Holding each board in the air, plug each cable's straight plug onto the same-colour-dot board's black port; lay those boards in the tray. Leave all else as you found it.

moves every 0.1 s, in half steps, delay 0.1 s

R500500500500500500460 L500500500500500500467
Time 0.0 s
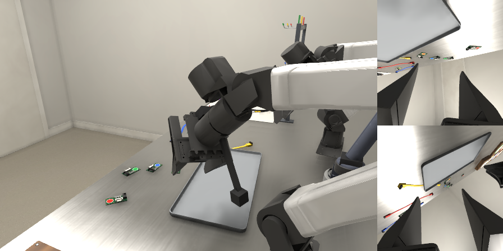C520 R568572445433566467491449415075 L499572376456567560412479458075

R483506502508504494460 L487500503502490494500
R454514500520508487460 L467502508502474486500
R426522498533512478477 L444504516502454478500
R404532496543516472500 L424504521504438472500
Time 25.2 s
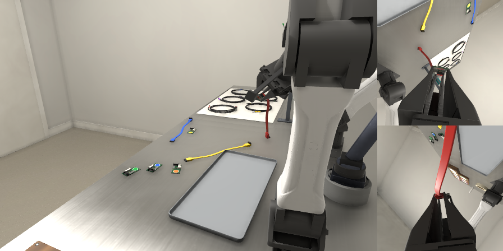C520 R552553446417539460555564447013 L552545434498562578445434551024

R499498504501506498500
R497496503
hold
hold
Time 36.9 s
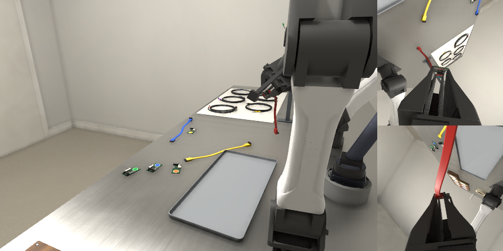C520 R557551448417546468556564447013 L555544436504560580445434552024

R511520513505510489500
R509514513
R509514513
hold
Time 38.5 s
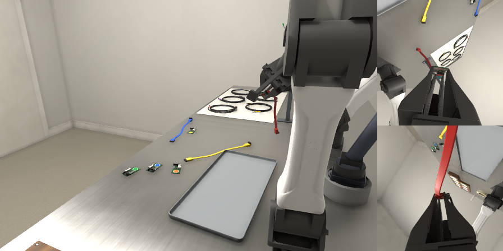C520 R556551445418545466557561444013 L556543437505558581445434551024

R475398425485464539500 L584436550532528475500
R484446469497486520500 L535464524515512490500
R492484506505502504500 L496484501502498501500
R503502526508512494500 L474494489496490505500
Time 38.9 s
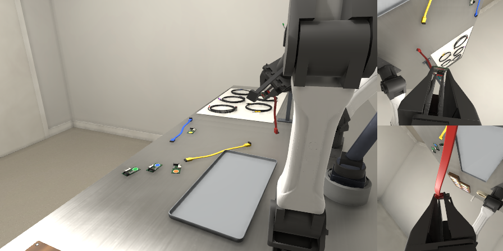C520 R557552446418548469557563446013 L556544436504560580445434552024

R513516537509516488500 L464500482494488509500
R518518534508516488500 L468502481493488511500
R516518531508514488500 L471500484494490509500
R508504515502508494500 L486492496499494502500
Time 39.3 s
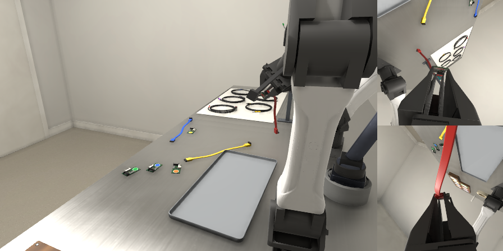C520 R556552448417548471555564447013 L554544435502561580445434552024

R501488498496500501500 L502488507505500497500
R497490495496498501500 L506488508505500497500
L504488509505500497500
R498486499499500504500 L502488509
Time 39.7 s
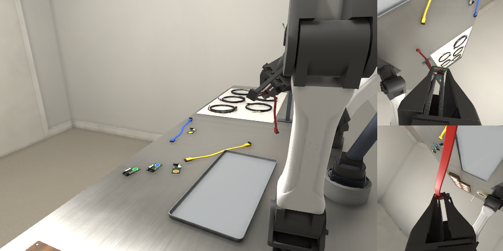C520 R556552447418548470556563447013 L555543435503560580445434552024

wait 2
R498490499499500502510 L501490504502500499500
R498492499499500502508 L499492502
L499492502
R498492499 L501492502502502499500
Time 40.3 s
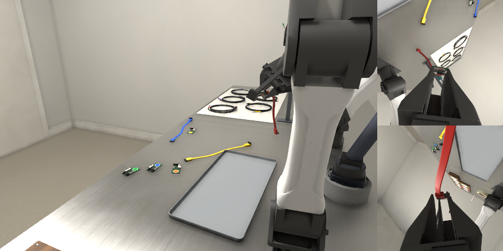C520 R556552447418548470556563447021 L555543435502560580445434551024

R502498501
R505504504502498501500
R505508504 L499492502
R507510506
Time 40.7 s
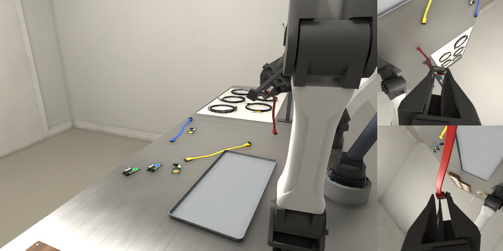C520 R556551447417547470556564447021 L555544435503560580445434552024

R507512504
hold
hold
hold
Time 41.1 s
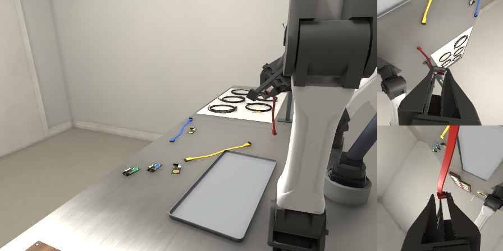C520 R557551448417546470555565447021 L555544435503560580445434552024

R504508501500500500479
R502504501499502502500
L500494500
R499502502
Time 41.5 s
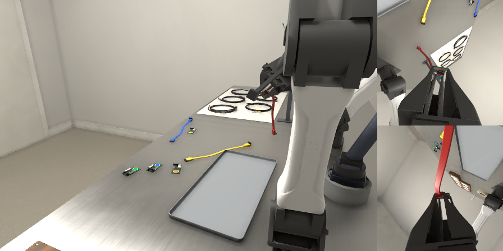C520 R557551448417546469555564447013 L555543436503560580445434551024

hold
R499496496499500504500 L505492504502502499500
R488472468492486514500 L531478523511512489500
R477444434482470526500 L561460544522524479500
R472406403474456541500 L591438560535534470500
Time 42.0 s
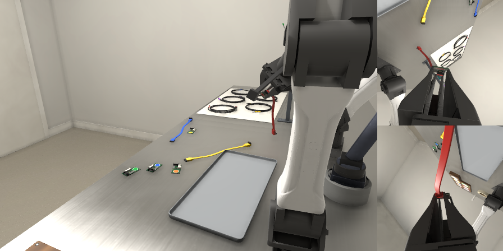C520 R557551447417546469555564447013 L555543436504560580445434552024

R472370376468440556500 L625416574545546463500
R474328354464426571500 L652396581555556457500
R479290333458412584500 L677378590564568449500
R485268320458404592500 L695364592569574446500
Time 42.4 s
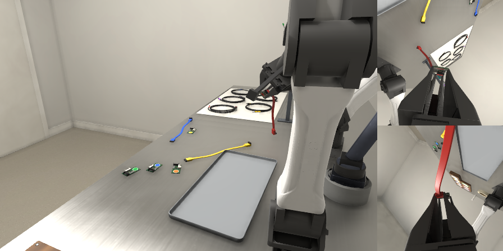C520 R557551446417545467555563445013 L556543436505559581445434551024

R491254311457396598500 L706354596574580443500
R494252310459396599500 L710352597574582443500
R493266320462400593500 L699360592571578445500
R484328367471428569500 L645400575550556460500
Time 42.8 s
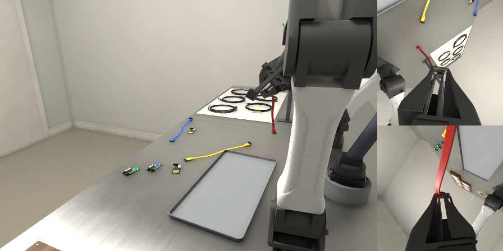C520 R556550446416543466554563444013 L556542437506558581445434551024

R476398421485460541500 L585444554528532474500
R484452469497484520500 L535476522511512491500
R495494511506504502500 L493498496497498503500
R505512528508514494500 L474508482492492508500
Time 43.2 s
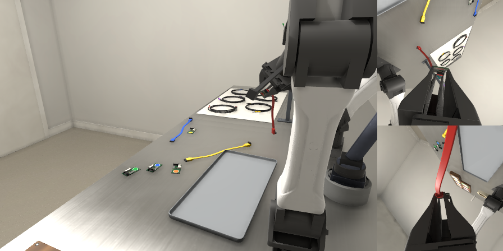C520 R557551447416546469555565448013 L555543436504560580445434551024

R512524539509520488500 L464514474489488511500
R516526533508518486500 L466514472486488513500
R514524531508516488500 L469512475489490511500
R508508515502508494500 L487506488495494505500
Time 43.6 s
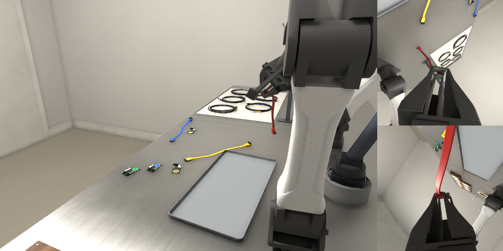C520 R556551448416546471554566448013 L554543435502560580445434551024

R500494500498502501500 L502500501500500500500
R497492495498500501500 L505498504500500500500
L503498503500500500500
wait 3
R496490501499502504514
hold
hold
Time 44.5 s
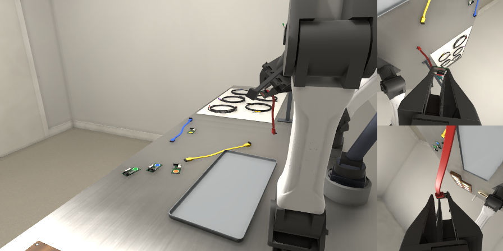C520 R556551447416546470554565447027 L555543435503560580445434552024

hold
L498498499
L485500477494500500500
R501490502 L472502449485500502500
R516484517499500504500 L458502420466496501500
R530484535500500500500 L449506399449492496500
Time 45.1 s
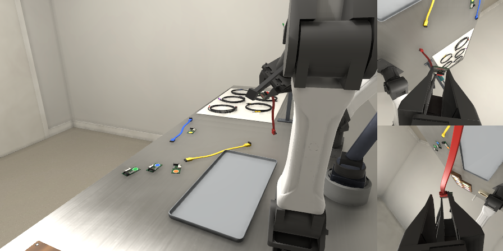C520 R556550447416545470554566447027 L553544432503563577446436554024

R523510558496502493500 L446502388443488480500
R501542565490506483500 L449500384450484462500
R461566545485510477500 L453516384465478445500
R428582513485514471500 L459530385485474434500
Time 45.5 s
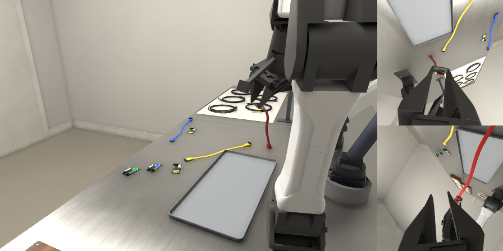C520 R559552457417548471555562444027 L543546413507585552437463568024

R404580488481516470500 L460536396512468435500
R394574479480520468500 L460546404528464443500
R394570471478524465500 L463566409529468460500
R389564466478526465500 L462588411521476475500
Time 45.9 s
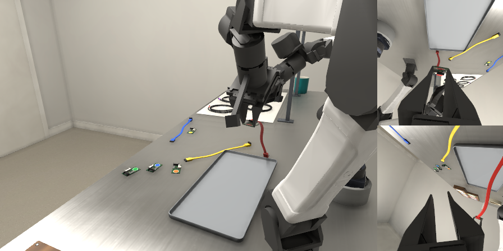C520 R546564458423558474558547434027 L536552395528580554418491556024

R393568460478526465500 L463606415
R396568457481528464500 L463612422504494495500
R394566455484528467500 L466612435502496499500
R393560452486526469500 L471608448504498501500
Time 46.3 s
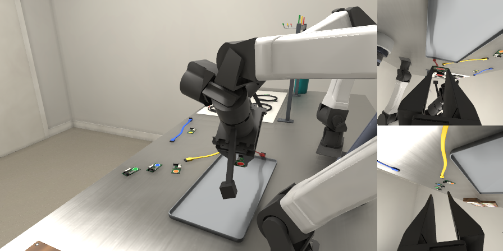C520 R528577452436573477555523419027 L528568378529569566410497544024

R407552454488522474500 L480600459502498501500
R422544458492518477500 L488586470499498502500
R444534464495514482500 L495566482
R460524472497510487500 L497548489
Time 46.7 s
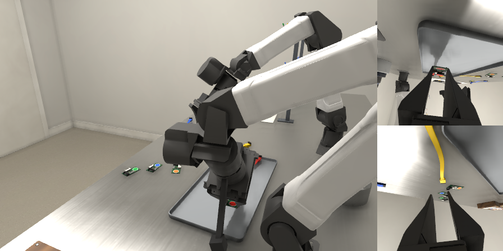C520 R507587442447582480543505410027 L522589368527570566410495543024

R478514482 L498532491
L500522494
L501516496
L501516496
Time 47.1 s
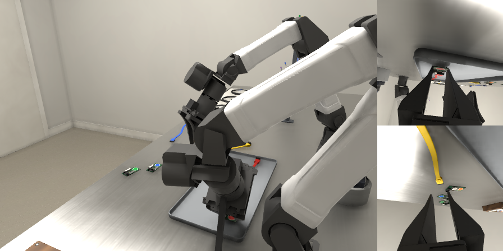C520 R502590439451585480539502408027 L521596366527570566409495542024

L499518496
L499520496
L499520496
L499520496
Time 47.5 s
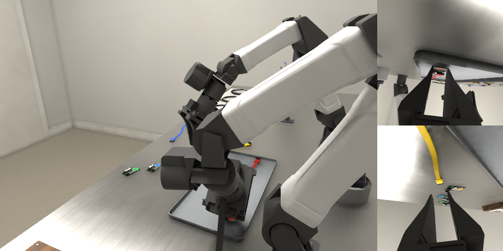C520 R502590439450585480539502408027 L521596366527569567409496541024

hold
hold
L500500500500500500500
hold
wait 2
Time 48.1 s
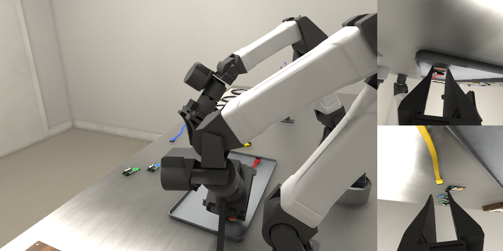C520 R502590439450585480539502408027 L522596366528569567409497541024

R491530494493502504500 L496502499499500502518
R487552488487502511500
R487562486486500515500
R494556492489500511500 L495498503499502502500
R497542497 L492472521501502504500
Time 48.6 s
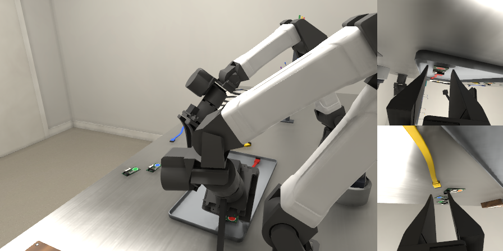C520 R500595437445580476539499408027 L521596366527569567409497540042

R500534500496502501500 L486444544503500503500
R501528502 L476432579
R505526504 L473438605
R505522504 L476448618
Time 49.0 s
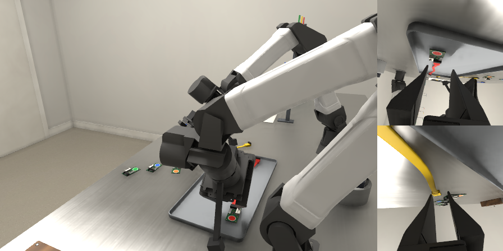C520 R499599436441577474539498408027 L521590371528568568409497541042

L478460610502500501500
L484472589
L489482563502500501500
L494490538
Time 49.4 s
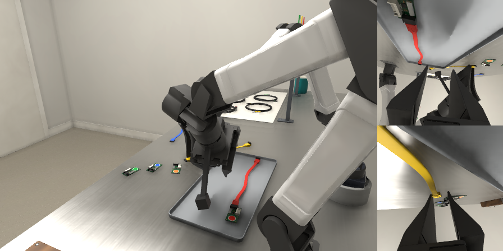C520 R499600436441577474539498408027 L516582393528567569409496540042

L495494519
hold
L494494507
R503514503
R497496503499502502500
R490482506501504504500
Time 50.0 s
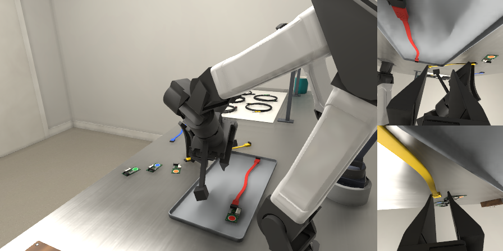C520 R499599436441576474539498408027 L516581397528567569409497540042

R489488509499502502500
R491500512500500500500
R495508511500498500500
R498516508
R500520506
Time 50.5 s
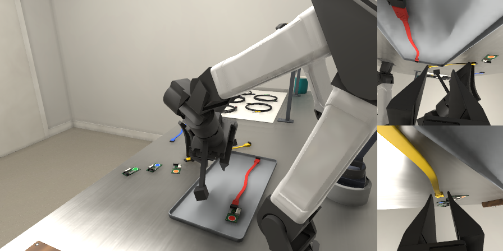C520 R499600438441577474539499408027 L516581397528567569409497540042

R503524505499500498500
hold
hold
R508522502500500494473
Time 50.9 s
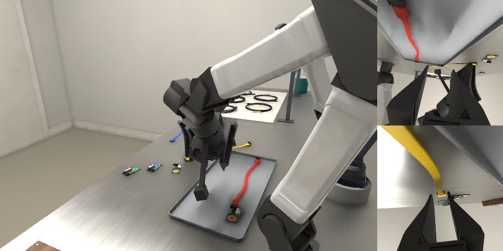C520 R498600438440576474539499408027 L516581397528567569409497540042

hold
hold
R505522505501500496500
hold
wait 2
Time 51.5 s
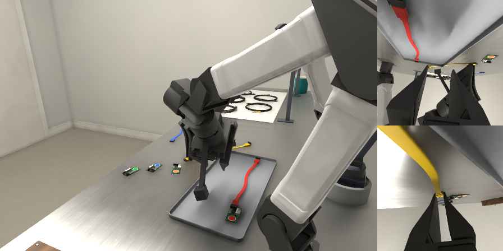C520 R498600438440575473539498408013 L516581397528567569409497540042

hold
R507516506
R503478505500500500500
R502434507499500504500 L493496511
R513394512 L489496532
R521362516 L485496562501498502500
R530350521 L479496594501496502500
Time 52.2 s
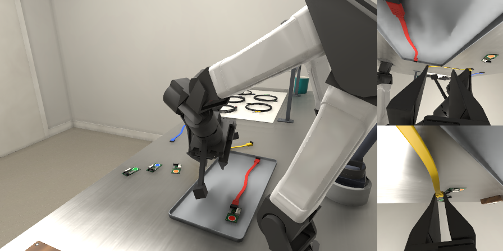C520 R501591439442577473539498408013 L516581400528567569409497540042

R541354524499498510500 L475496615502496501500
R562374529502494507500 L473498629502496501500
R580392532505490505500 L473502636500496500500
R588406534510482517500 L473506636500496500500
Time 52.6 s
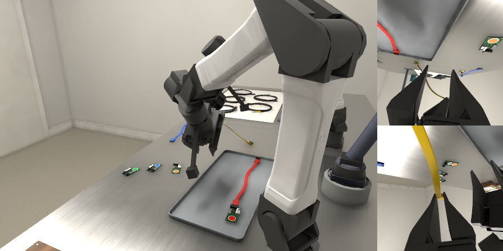C520 R510568444439575473541500409013 L511581420526567570408497538042

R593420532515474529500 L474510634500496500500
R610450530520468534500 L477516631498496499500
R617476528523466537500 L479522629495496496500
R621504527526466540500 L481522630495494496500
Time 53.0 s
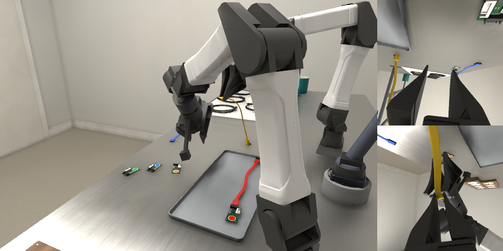C520 R524555449432567470551515415013 L507582441525567570407497536042

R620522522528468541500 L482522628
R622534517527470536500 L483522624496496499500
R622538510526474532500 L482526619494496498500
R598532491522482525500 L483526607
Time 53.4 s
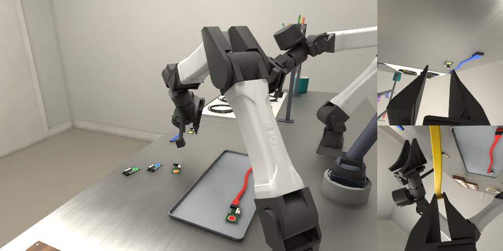C520 R546557454422553466559544432013 L503584465524566571406498534042

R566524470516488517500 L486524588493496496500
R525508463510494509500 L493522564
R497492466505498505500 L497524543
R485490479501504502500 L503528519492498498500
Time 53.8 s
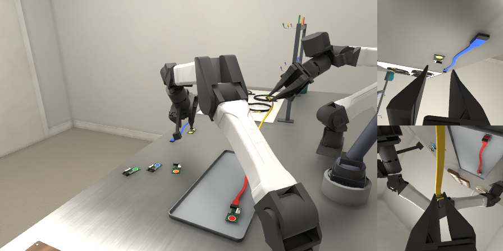C520 R558558449418543463557561444013 L499585485522566572405498532042

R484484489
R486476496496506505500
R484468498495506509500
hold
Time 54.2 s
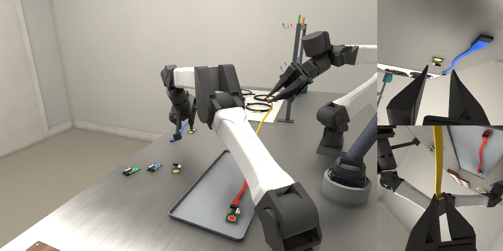C520 R556557447417543465556560443013 L499588486523567570405499531042

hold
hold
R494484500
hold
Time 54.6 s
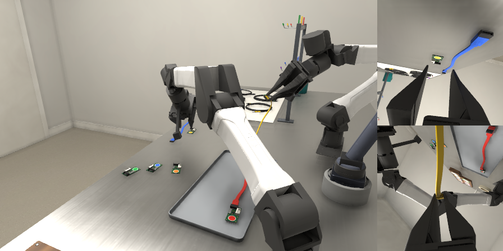C520 R556556447416542465554561442013 L499587486523567571405499531042

hold
hold
hold
hold
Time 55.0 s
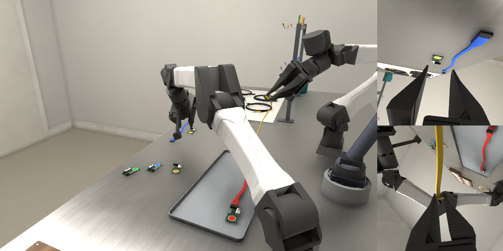C520 R556556447416542465555561442013 L499587486523567571405499531042

hold
hold
hold
hold
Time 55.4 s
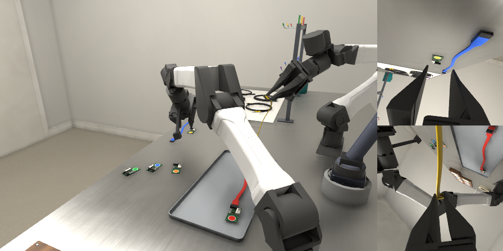C520 R556556447416542465555561442013 L499587486523567571405499531042

hold
hold
hold
hold
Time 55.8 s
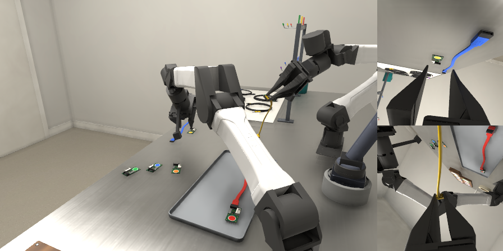C520 R556556447416542465555561442013 L499587486523567571405499531042

hold
hold
hold
hold
